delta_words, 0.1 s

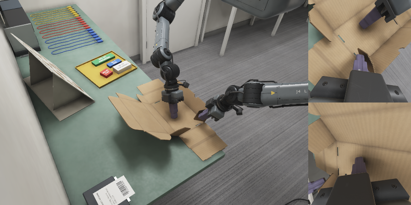R 120 784 711, 14 87 -48, -69 43 58, 0. L 239 738 666, -42 87 26, 31 -13 94, 0. Base. Camera 1622, 2 70 71, 100 -3 0

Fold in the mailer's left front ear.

R right 2 down 8 away 3 tipaway 0 L left 1 down 2 near 38 tipaway 0 open 1 B500500500
